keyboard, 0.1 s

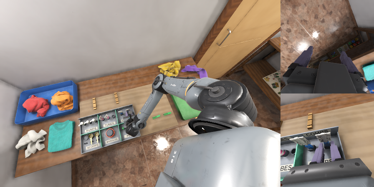R -96 877 237, -20 66 73, 96 0 27, 24. L -316 751 -343, 0 100 0, -87 0 49, 94. Base. Camera 930, 0 90 43, 100 0 0

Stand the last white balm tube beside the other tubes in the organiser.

R> d1
